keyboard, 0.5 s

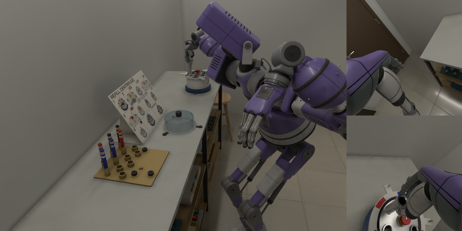R 83 513 1842, 0 100 -1, -39 0 92, 22, tips 15 27 124, 24 65 125, 6 64 125, -10 43 56. L 200 391 631, 0 100 0, 75 0 66, 96, tips 15 12 123, 21 -106 124, 4 -106 125, -13 -107 122. Base. Camera 731, -3 45 89, 100 7 0

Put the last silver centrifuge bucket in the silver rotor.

R> d2 f5 w4 x15
